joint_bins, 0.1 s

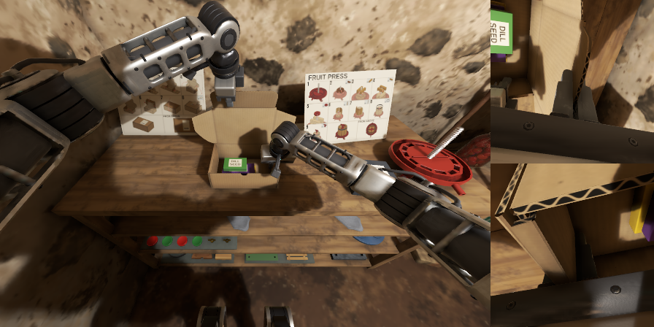R joints 55 21 -63 79 40 -81 49, 566 -109 823, 35 0 -94, 0 100 0, 9. L joints 91 13 -75 71 62 -88 -35, 611 47 1060, 48 0 -88, 88 0 48, 2. Torso joints 405. Base. Head 0 45. Camera 121 0 1281, 71 0 -71, 0 -100 0

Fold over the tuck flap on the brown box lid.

128 128 128 128 128 128 128 10 127 131 127 135 122 132 132 0 128 128 128 128 128 128
